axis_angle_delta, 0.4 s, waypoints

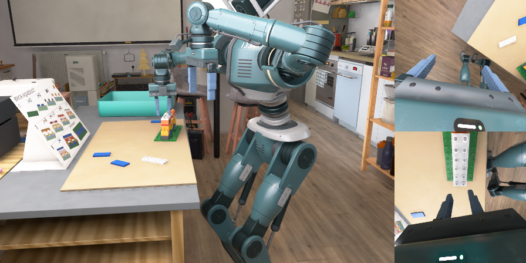R 350 -209 135, 0 1 -100, -96 28 1, 36. L 401 272 303, 1 -1 -100, 0 -100 1, 110. Base. Camera 826 1175 487, -40 -87 -29, -91 42 -2

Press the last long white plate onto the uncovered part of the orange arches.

right position: 6.0 10.6 -2.2; rotation: 0.03 -0.02 1.00 26.7; gripper: 4.4
left position: 0.0 0.0 -0.1
base: 0.0 0.0 0.0
